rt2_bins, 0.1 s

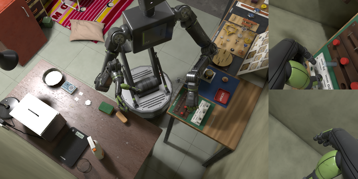R 491 -301 1249, 84 54 -7, 54 -84 5, 96, tips 15 -12 123, 21 106 124, 4 106 125, -13 107 122, -28 104 102. L 540 83 869, 32 28 -91, -69 72 -2, 14, tips 15 -27 125, 15 -67 126, 6 -44 73, -10 -40 66, -22 -40 59. Base. Camera 951 -455 2338, -42 15 -90, 40 92 -3

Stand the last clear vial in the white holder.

0 128 128 128 128 128 128 0 128 128 128 128 128 128 128 128 128 128 128 128 128 128 128 125 125 128 128 128 128 219 128 128 128 128 128 128 128 128 128 128 128 128 128 128 129 128 128 128
